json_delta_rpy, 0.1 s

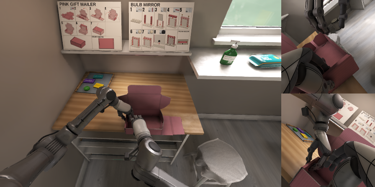R 479 45 882, 45 13 -88, 85 25 47, 43, tips 14 21 134, 25 81 135, 7 80 136, -11 81 131. L 580 117 810, -1 0 -100, 10 100 0, 4, tips 18 -46 133, 25 -66 135, 6 -65 134, -11 -64 130. Base. Head 2 45. Camera 136 4 1492, 71 3 -71, 4 -100 0

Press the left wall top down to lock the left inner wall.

{"left": {"position": {"x": -0.8, "y": -0.3, "z": -0.2}, "rotation": {"roll": 0.0, "pitch": 0.0, "yaw": -0.8}, "grip": 0.00}}
